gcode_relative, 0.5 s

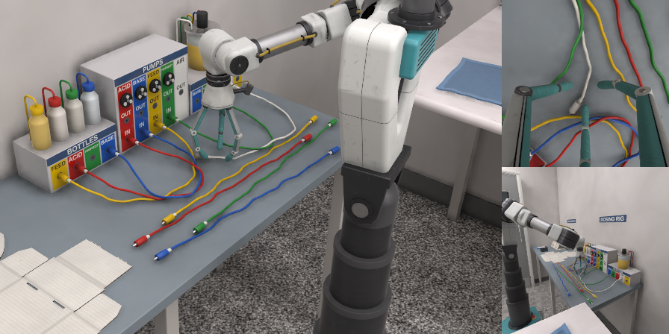R 484 -265 805, 0 0 -100, -34 94 0, 52, tips 0 -32 199, 28 16 200, -28 16 200. Base. Camera -275 1092 1795, 37 -75 -55, -89 -46 3

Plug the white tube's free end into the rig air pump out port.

G91 G1 X-14.3 Y-8.6 Z9.9 A0.0 B0.0 C-18.3 S34.7
M100 (thumb) 0.0 7.0 -0.5
M100 (index) -6.9 -3.8 -1.0
M100 (middle) 7.4 -5.0 -1.0
